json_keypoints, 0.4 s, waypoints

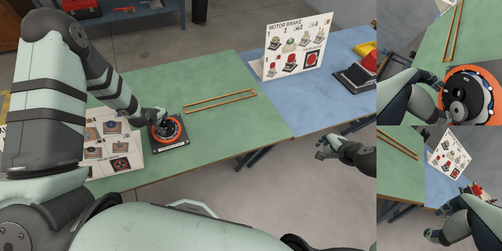R 421 -381 173, 1 0 -100, 98 -18 1, 20, tips 12 16 104, 13 62 105, 5 36 62, -8 34 55. L 468 207 77, -1 0 -100, -98 17 1, 46, tips 5 -6 104, 20 -64 105, 5 -65 105, -8 -34 55. Base. Head 12 60. Camera 119 15 718, 49 10 -87, 21 -98 0
{"right": {"points": [419.5, -380.8, 292.6, 401.1, -377.5, 172.3, 440.6, -384.6, 172.8], "thumb": [12.5, 16.5, 104.1], "index": [12.7, 62.2, 105.1], "middle": [5.5, 36.3, 62.0], "ring": [-8.2, 33.9, 55.1]}, "left": {"points": [469.2, 207.0, 196.6, 435.8, 212.9, 76.9, 500.9, 201.4, 76.4], "thumb": [5.0, -5.8, 103.8], "index": [19.7, -64.3, 105.2], "middle": [5.1, -64.6, 105.3], "ring": [-8.3, -34.1, 55.2]}, "base": [0.0, 0.0, 0.000], "head": [0.209, 1.048]}

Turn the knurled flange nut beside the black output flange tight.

{"right": {"points": [419.2, -381.6, 292.3, 400.6, -378.2, 172.1, 440.5, -385.4, 172.6], "thumb": [12.6, 16.4, 104.1], "index": [12.8, 61.5, 105.1], "middle": [5.5, 36.2, 62.0], "ring": [-8.1, 34.1, 54.9]}, "left": {"points": [458.5, 188.9, 196.6, 431.8, 193.2, 76.7, 484.1, 184.0, 76.5], "thumb": [14.0, -19.1, 104.3], "index": [19.6, -64.1, 105.1], "middle": [5.1, -64.8, 105.4], "ring": [-8.3, -34.1, 55.3]}, "base": [-0.3, -0.8, -0.001], "head": [0.207, 1.048]}
